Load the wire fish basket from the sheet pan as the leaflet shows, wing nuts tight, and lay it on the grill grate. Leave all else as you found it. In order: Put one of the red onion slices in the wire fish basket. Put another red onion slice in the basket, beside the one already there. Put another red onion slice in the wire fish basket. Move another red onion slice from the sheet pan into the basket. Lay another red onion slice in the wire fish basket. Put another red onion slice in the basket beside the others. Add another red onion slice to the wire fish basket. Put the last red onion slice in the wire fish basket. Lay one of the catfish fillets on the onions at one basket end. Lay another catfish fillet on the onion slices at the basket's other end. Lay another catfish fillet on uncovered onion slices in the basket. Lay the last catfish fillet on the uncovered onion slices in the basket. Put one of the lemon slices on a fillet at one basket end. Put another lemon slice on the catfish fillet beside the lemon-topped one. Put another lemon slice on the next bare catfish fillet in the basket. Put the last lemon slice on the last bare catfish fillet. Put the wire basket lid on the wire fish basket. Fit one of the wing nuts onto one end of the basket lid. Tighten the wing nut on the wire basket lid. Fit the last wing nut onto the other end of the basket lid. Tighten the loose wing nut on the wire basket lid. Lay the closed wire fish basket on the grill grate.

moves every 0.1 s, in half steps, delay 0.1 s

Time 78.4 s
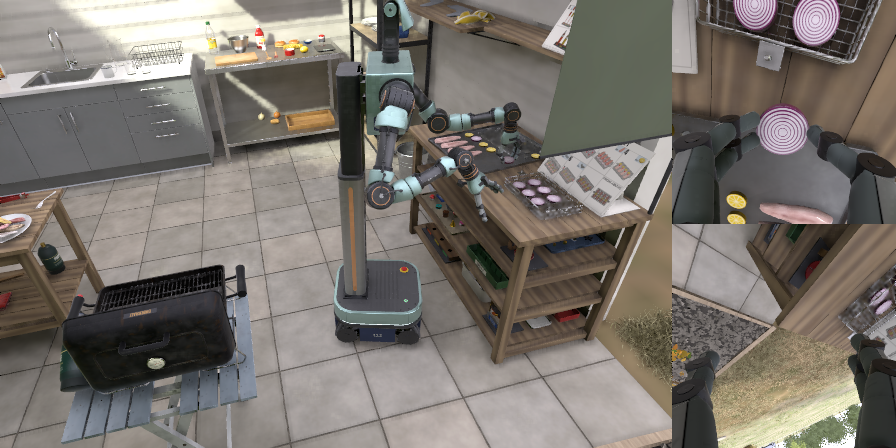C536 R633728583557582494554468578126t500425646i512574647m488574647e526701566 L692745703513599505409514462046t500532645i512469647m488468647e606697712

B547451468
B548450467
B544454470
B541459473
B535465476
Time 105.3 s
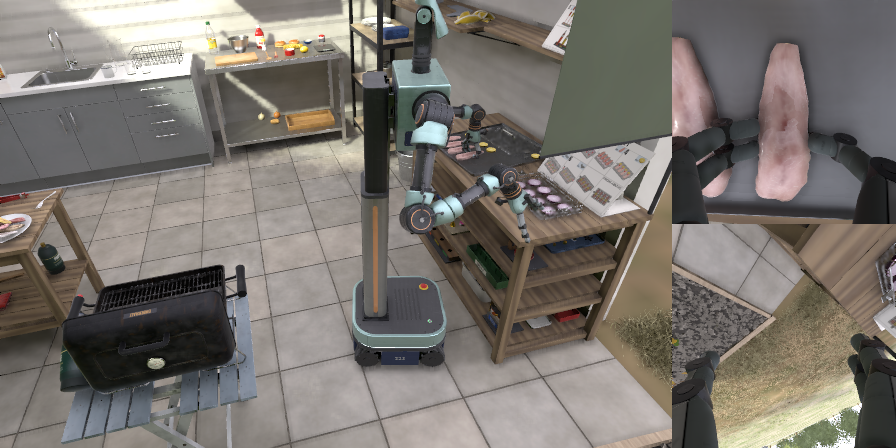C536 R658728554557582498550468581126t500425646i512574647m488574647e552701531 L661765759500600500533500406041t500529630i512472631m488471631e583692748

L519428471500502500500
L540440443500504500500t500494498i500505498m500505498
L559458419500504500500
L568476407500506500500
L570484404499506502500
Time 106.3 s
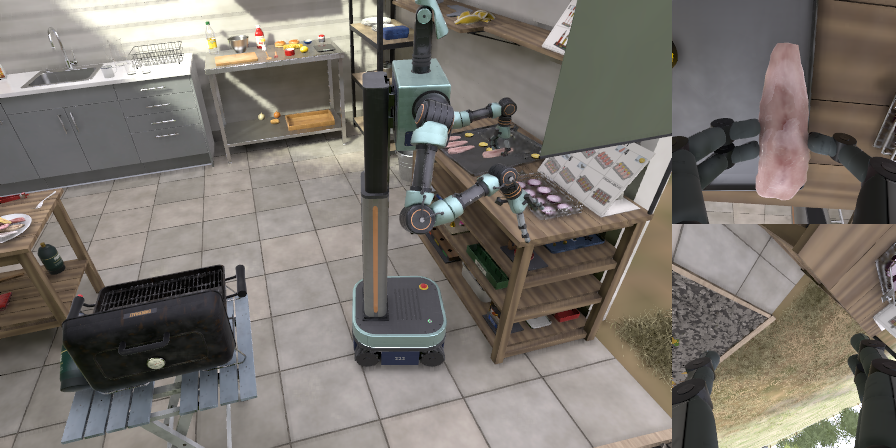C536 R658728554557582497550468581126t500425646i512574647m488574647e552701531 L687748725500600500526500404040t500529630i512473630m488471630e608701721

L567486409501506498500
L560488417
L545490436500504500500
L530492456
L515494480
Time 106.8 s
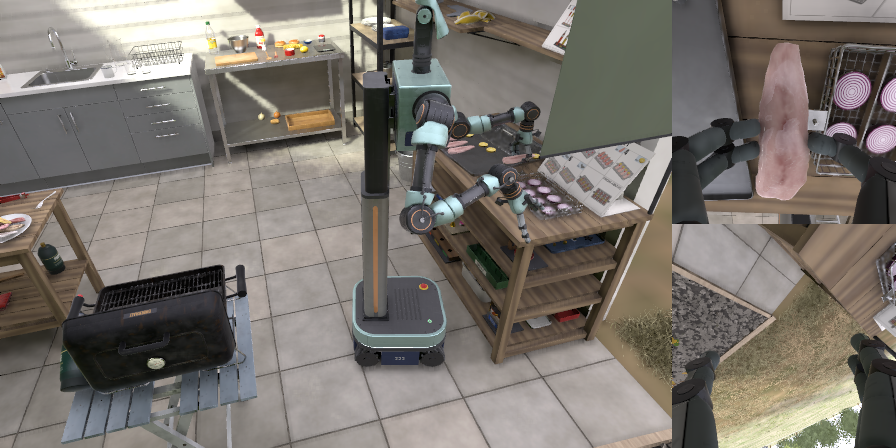C536 R658728554557582498550468581126t500425646i512574647m488574647e552701531 L703745703500600500522500402040t500529630i512473630m488471630e624697702

hold
hold
hold
B500499500
Lt500494497i500503499 B502490500
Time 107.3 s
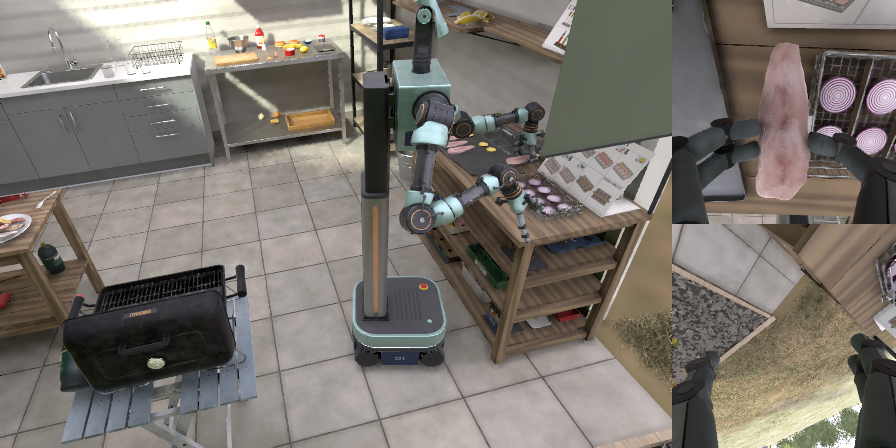C536 R658728554557582498550468581126t500425646i512574647m488574647e552701531 L705745700500600500521500402040t500529630i512473630m488471630e626696699

B505476500
B508461501
B509453501
B509455500
B507468500
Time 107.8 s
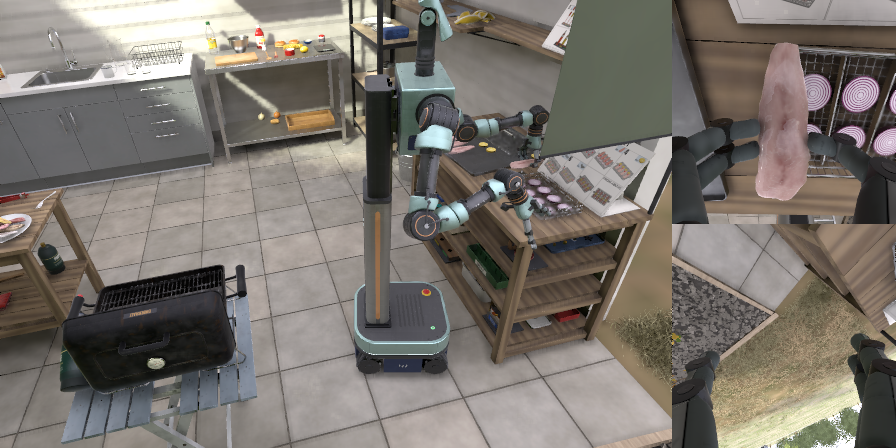C536 R660728542557582497549468581126t500425646i512574647m488574647e554701517 L707745688500600500522500402040t500529630i512472630m488471630e628696686

B503485500
hold
L495502517
hold
hold
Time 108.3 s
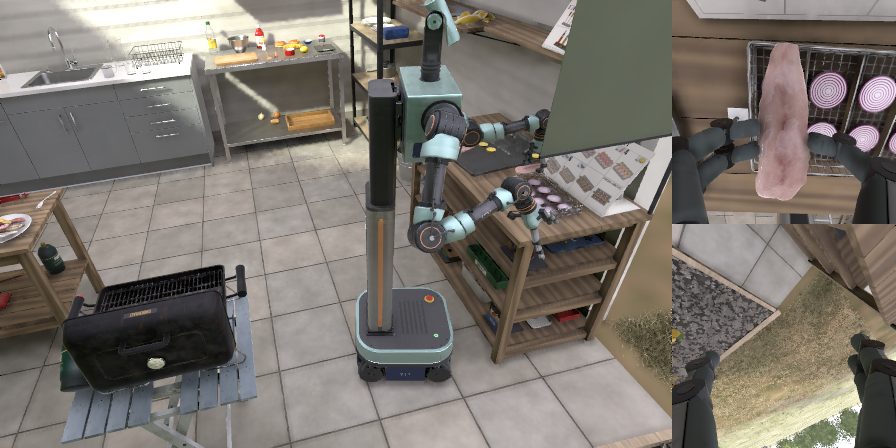C536 R661727533557582497549468581126t500425646i512574647m488574647e555701510 L708745680500600500522500402040t500529630i512472630m488471630e629696678

hold
hold
hold
hold
hold
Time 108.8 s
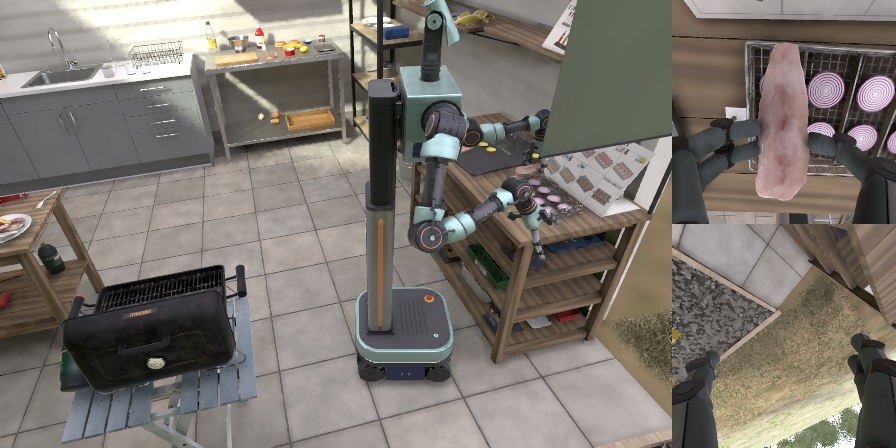C536 R662728532557582498549468581126t500425646i512574647m488574647e555701509 L708745678500600500521500402040t500529630i512472630m488471630e629696677

hold
L498506499510500502500
L497516501520498504500
L496526500528498506500
L495530502533498505500
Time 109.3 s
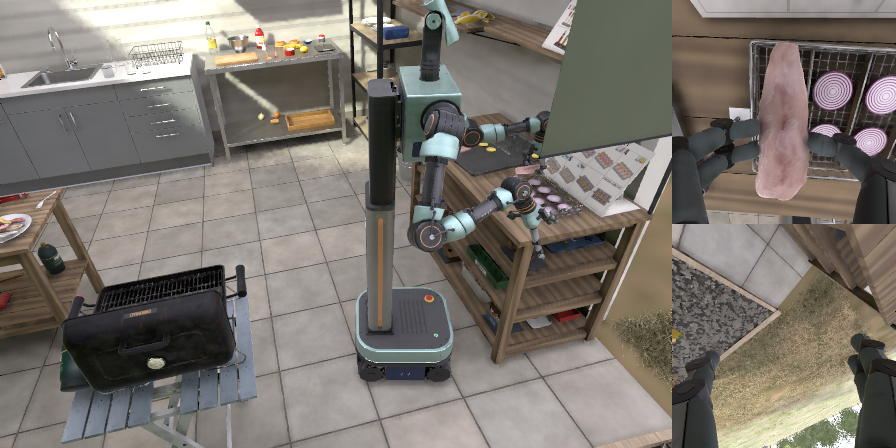C536 R662728533557582498549468581126t500425646i512574647m488574647e555701509 L708746679499600504522504402040t500529630i512472630m488471630e629696675

L495532502536498507500
L497534503534498506500
L497538501523500503500
L497542501
L497534501
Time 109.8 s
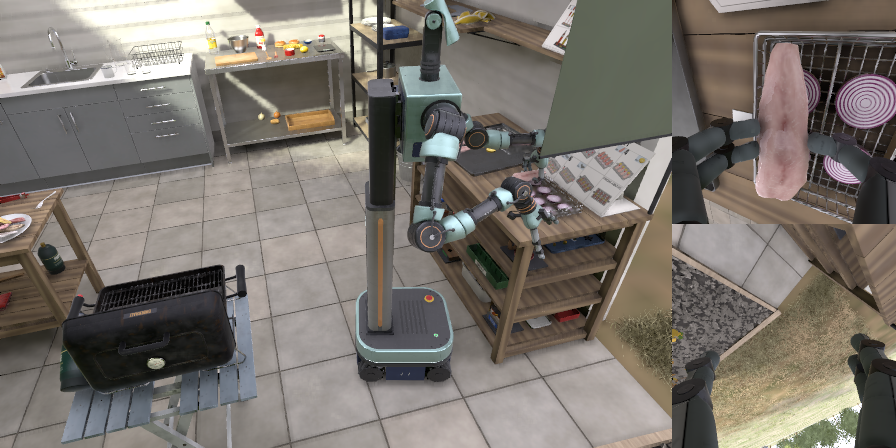C536 R662728532557582498549468581126t500425646i512574647m488574647e555701509 L707756680493594533522533408040t500529630i512472630m488471630e632694666

L497526503500500500500
L497512501
hold
hold
L497500501
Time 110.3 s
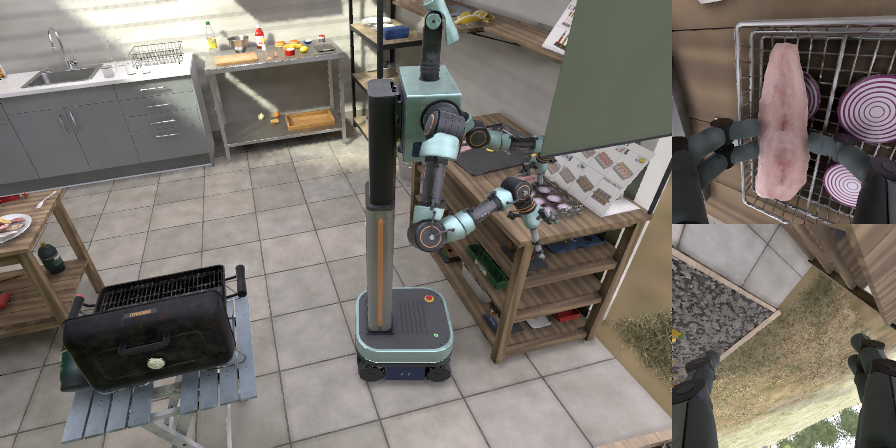C536 R661728532557582498549468581126t500425646i512574647m488574647e555701509 L707761680493594533522534409040t500529629i512472630m488471630e633692666

Lt500495498i500503500m500504499
Lt500498499i500501500m500501500
Lt500501500i500499500m500499500
Lt500503500i500498500m500498500
Lt500504501i500497500m500497501
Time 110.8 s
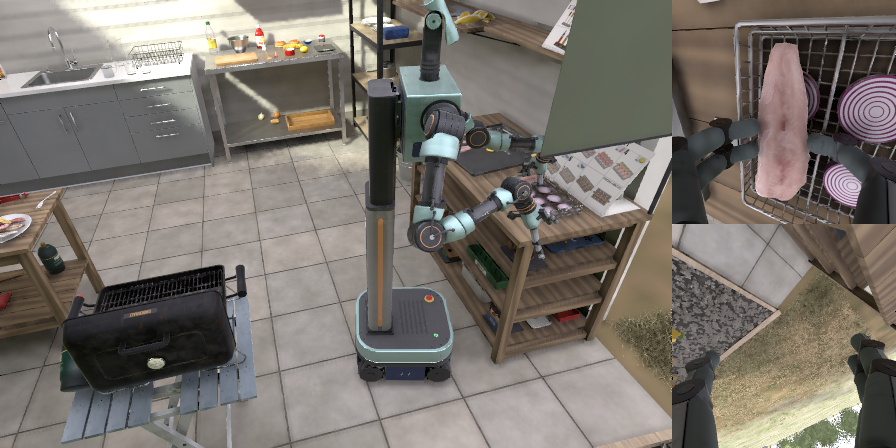C536 R662728532557582498549468581126t500425646i512574647m488574647e555701509 L707762680493594533522534409041t500529629i512471631m488470631e633693666

Lt500504501m500498500
hold
Lm500500499
L498498499t500503501
L498484495t500504501
L499466493
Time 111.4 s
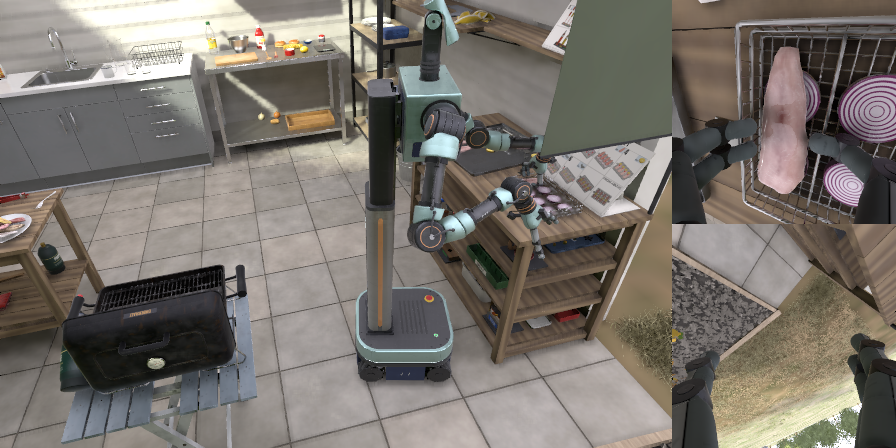C536 R662728532557582498549468581126t500425646i512574647m488574647e555701509 L707761680493594533522534409046t500532629i512469631m488468630e633693666

L496440498
L489428515498500499500t500500499
L472444549494498498500t500499500
L456470583492498499500
L444490605490498498500
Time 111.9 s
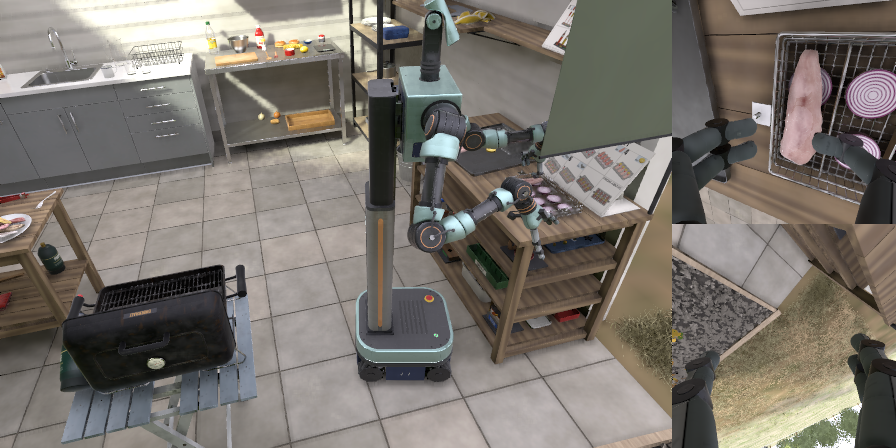C536 R662728532557582498549468581126t500425646i512574647m488574647e555701509 L704748685494595531523532408048t500534629i512468631m488468630e629696668

L443494608490498498500
L444496606490498498500
L445494603489498500500
L444494605490498498500
L445494603490498498500
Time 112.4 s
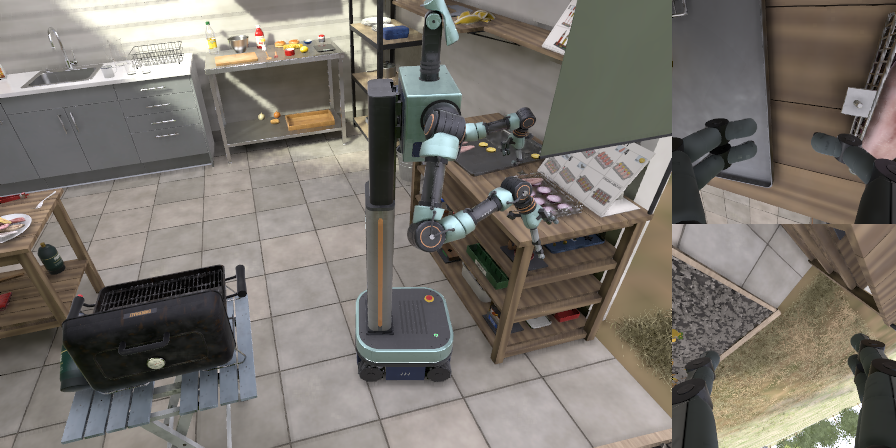C536 R662728533557582498549468581126t500425646i512574647m488574647e555701509 L690747711495597522525523406048t500533630i512468631m488468630e615702692

L445496603490498498500
L444496605490498498500
L445496603488498497500
L443494602488498497500
L442492604490500498500
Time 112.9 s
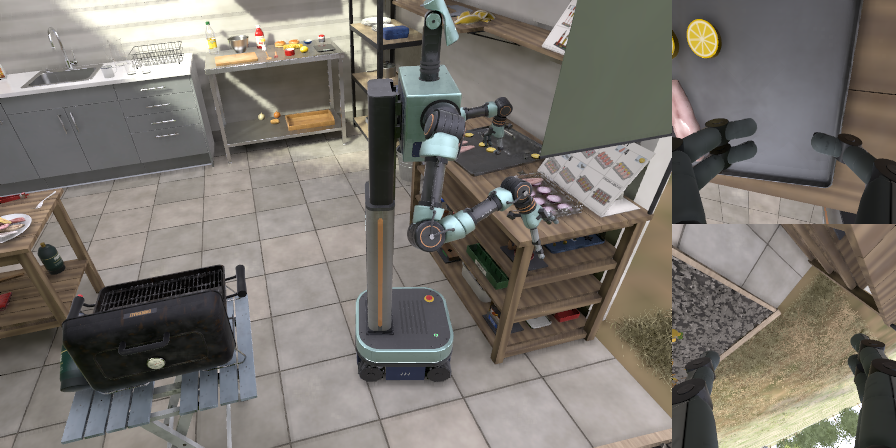C536 R662728533557582498549468581126t500425646i512574647m488574647e555701509 L676746737497599513527514405048t500533630i512468631m488468630e600694719

L443494602490500498500
L446494601488498497500
L446494601488498497500
L447494597490498498500
L451494590492498499500
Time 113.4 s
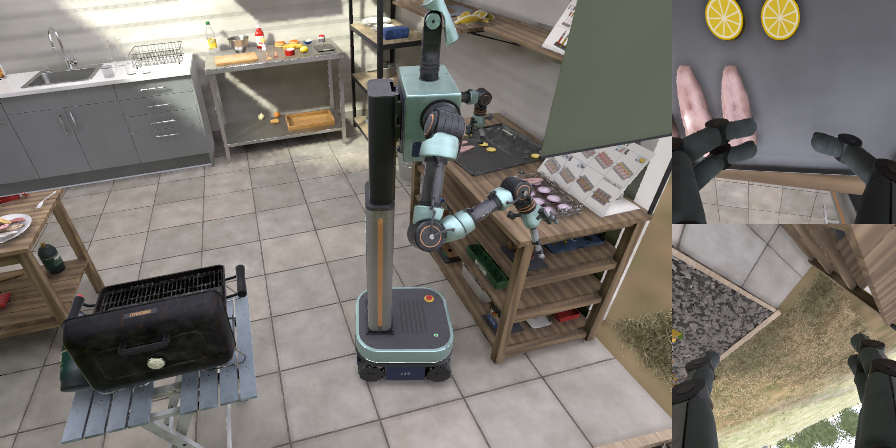C536 R662728533557582498549468581126t500425646i512574647m488574647e555701509 L664746760499600505528505404048t500533630i512468631m488468630e588676739

L460496568494498498500
L474496541496500498500
L487496520
L496496505
hold
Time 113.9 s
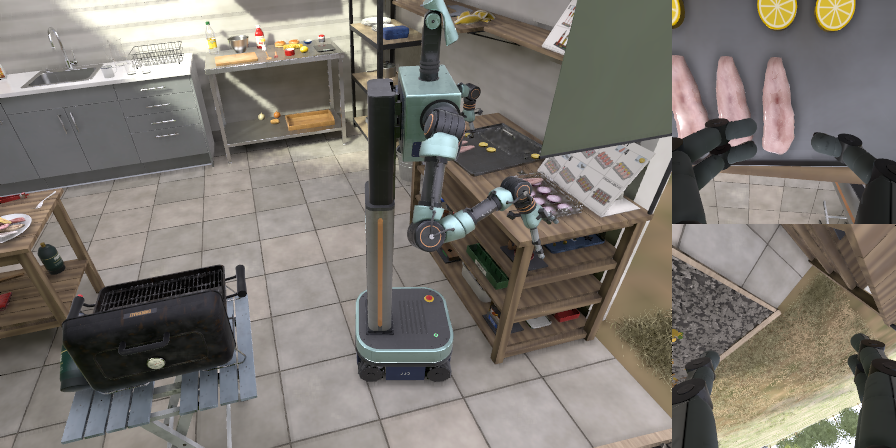C536 R662728533557582498549468581126t500425646i512574647m488574647e556701509 L656745776500600500528500404048t500533630i512468631m488468630e586667743

hold
hold
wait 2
L498496495
hold
hold
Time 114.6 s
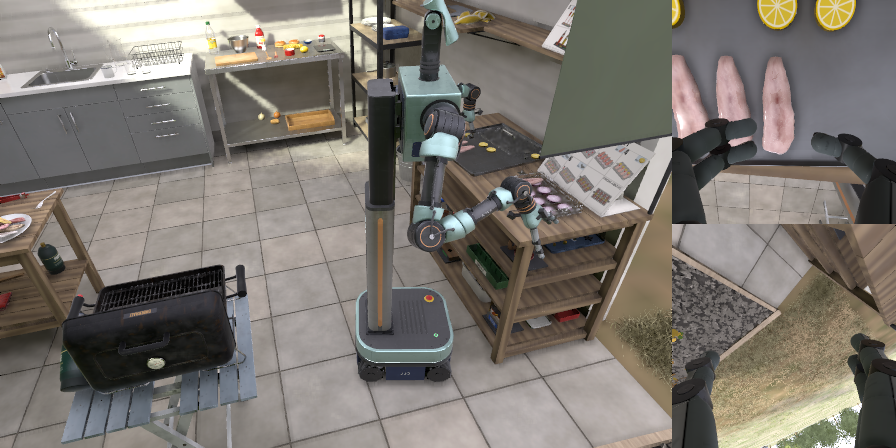C536 R662728533557582498549468581126t500425646i512574647m488574647e555701509 L656745776500600500528500404048t500533630i512468631m488468630e585667744

L498498499
hold
L496508500i500499501m500499501
L490522502500496500500
L486544507
L483564508501494498500
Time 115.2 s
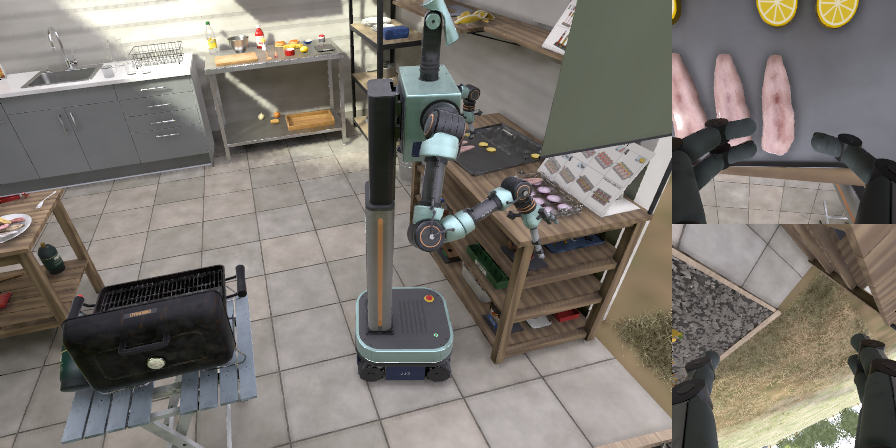C536 R662728533557582498549468581126t500425646i512574647m488574647e555701509 L655747776500600500529500404048t500533630i512468631m488467631e586668743

L485568504
L493554501
L496536498500500500500
L499526497
L498518499
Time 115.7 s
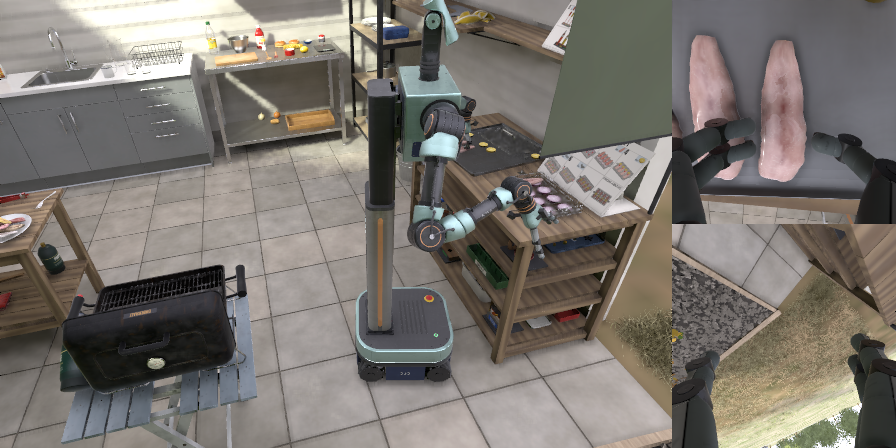C536 R662728533557582498549468581126t500425646i512574647m488574647e556701509 L653762777500600499532499405049t500533630i512467632m488467631e589678737

L498514499
L501508492
L503502484
L503498482
L503498488
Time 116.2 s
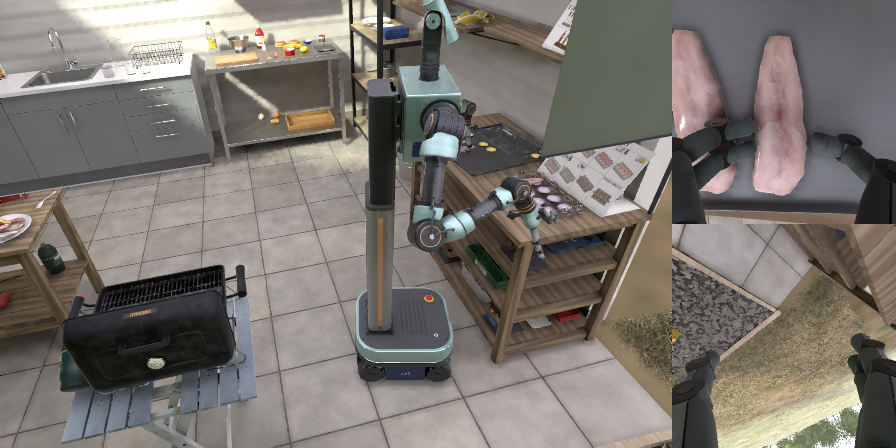C536 R662728533557582498549468581126t500425646i512574647m488574647e555701509 L653765776500600500532499405049t500533630i512467632m488467631e590680735

L504498495m500501500
L504500502
L505502504
L505506504
L505506504
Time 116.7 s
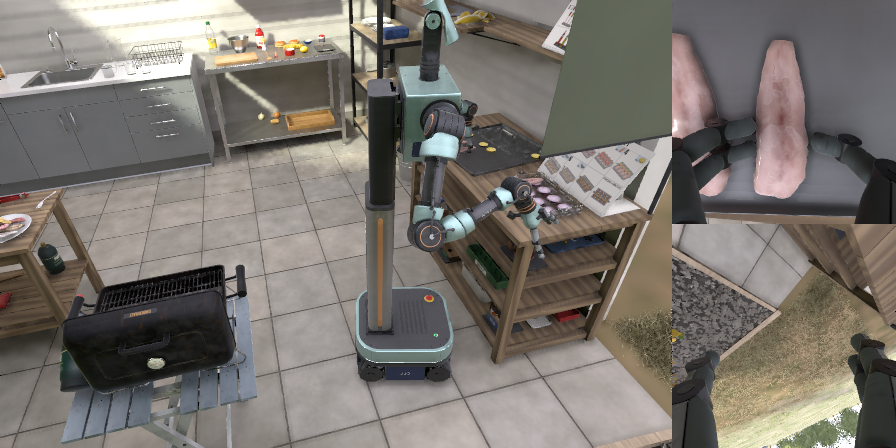C536 R662728533557582498549468581126t500425646i512574647m488574647e555701509 L655766775500600500532500405048t500533630i512467632m488468631e591681735

hold
hold
Lm500499500
hold
Lt500496500i500505500m500505500
L498500499
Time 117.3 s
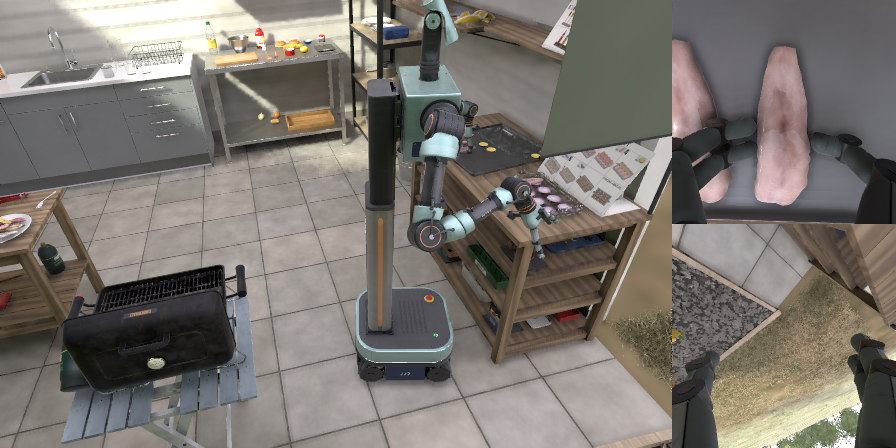C536 R662728533557582498549468581126t500425646i512574647m488574647e555701509 L656767776500600500532500405048t500533630i512468631m488468631e593682734

hold
Li500506500m500501500
Li500501499
Lt500496499i500502499m500503499
Lt500495498
Li500503499m500504499
L496494498
L496484498
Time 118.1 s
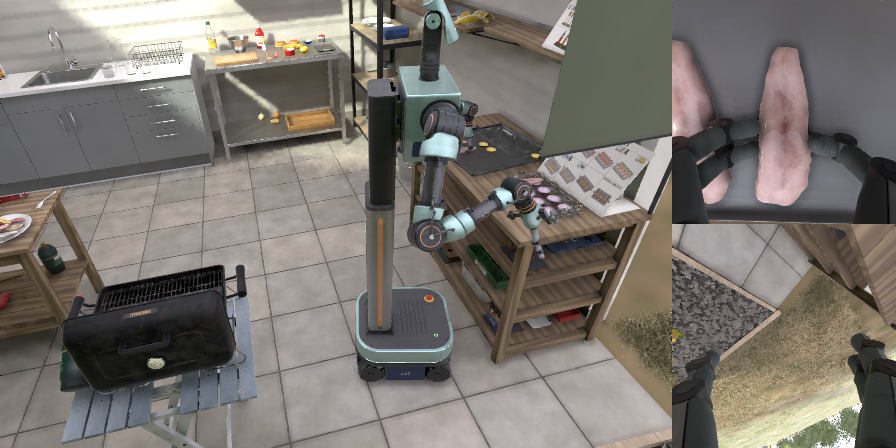C536 R662728533557582498549468581126t500425646i512574647m488574647e556701509 L656767776500600500532500405041t500529629i512472631m488471631e593682733

L498464499
L500442500
L506430485500498500500t500495499i500504499m500504499
L519426460500494500500
L533436434500490500500t500494498m500505498
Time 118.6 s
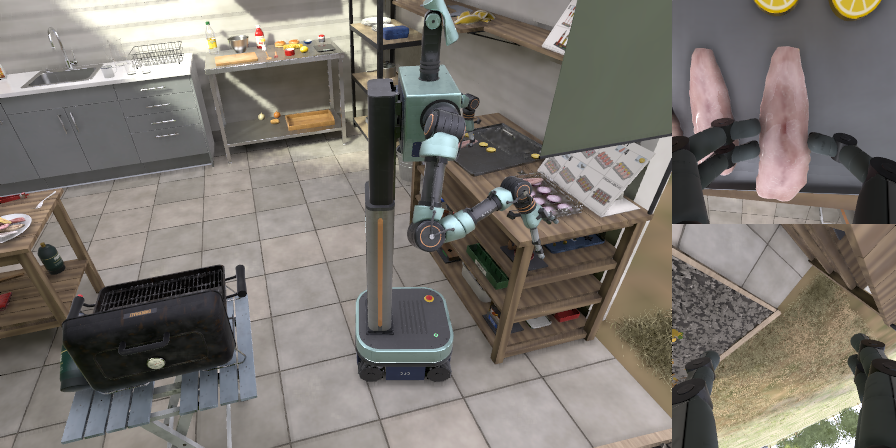C536 R662728533557582498549468581126t500425646i512574647m488574647e555701509 L656757775500600500532500405040t500529629i512473631m488471631e589676738

L546452413500488500500i500504498
L551470407498488499500
L551476407498488499500
L540480421500490500500
L528484445500492500500
